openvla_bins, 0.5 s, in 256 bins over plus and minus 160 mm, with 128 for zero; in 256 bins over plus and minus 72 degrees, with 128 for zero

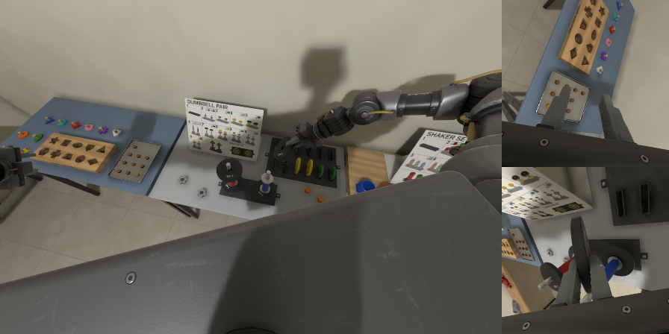R 169 -93 709, -57 27 77, 79 43 44, 14. L -708 -13 536, -43 -16 89, 6 -99 -15, 40. Base. Head -14 62. Camera 860, 0 -47 -88

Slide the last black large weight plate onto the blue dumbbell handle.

108 152 80 136 96 144 0 128 128 128 128 128 128 93 128 128 128 128 128
